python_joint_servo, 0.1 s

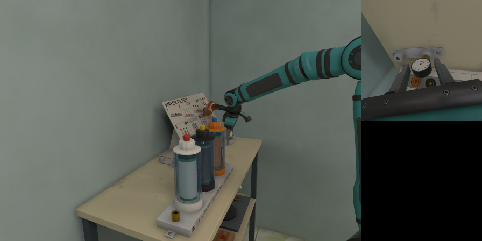R joints 18 4 108 -13 49 -26, 704 -247 60, 27 -27 -92, -21 92 -33, 53. Camera 119 827 421, 64 -74 -23, -76 -65 -3
arm.servo_j([0.313, 0.064, 1.887, -0.227, 0.847, -0.447])
arm.gripper.move(0.053)

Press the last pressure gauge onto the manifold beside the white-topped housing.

arm.servo_j([0.312, 0.064, 1.887, -0.227, 0.848, -0.446])
arm.gripper.move(0.013)
